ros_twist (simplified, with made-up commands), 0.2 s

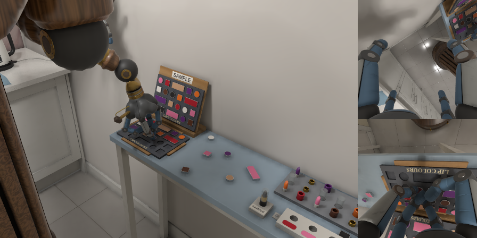R 494 -136 29, 13 -25 -96, 87 49 -1, 7, tips 0 -10 178, 34 0 132, 0 17 178, 17 0 149. L 642 258 329, 0 0 -100, 0 -100 0, 195, tips 0 110 179, 110 0 179, 0 -110 179, -110 0 179. Base. Camera -353 -693 709, 76 39 -52, 46 -89 0

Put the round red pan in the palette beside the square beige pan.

right_twist: {linear: {x: 0.000, y: 0.000, z: 0.000}, angular: {x: 0.00, y: 0.00, z: 0.00}}
right_gripper: {position: 0.013}
right_thumb: {thumb_x: 0.000, thumb_y: -0.059, thumb_z: 0.019}
right_index: {index_x: 0.000, index_y: 0.000, index_z: 0.000}
right_middle: {middle_x: -0.001, middle_y: 0.058, middle_z: 0.023}
right_ring: {ring_x: 0.000, ring_y: 0.000, ring_z: 0.000}
left_twist: {linear: {x: 0.000, y: 0.000, z: 0.000}, angular: {x: 0.00, y: 0.00, z: 0.00}}
left_gripper: {position: 0.195}
left_thumb: {thumb_x: 0.000, thumb_y: 0.000, thumb_z: 0.000}
left_index: {index_x: 0.000, index_y: 0.000, index_z: 0.000}
left_middle: {middle_x: 0.000, middle_y: 0.000, middle_z: 0.000}
left_ring: {ring_x: 0.000, ring_y: 0.000, ring_z: 0.000}
cmd_vel: {linear: {x: 0.000, y: 0.000}, angular: {z: 0.00}}
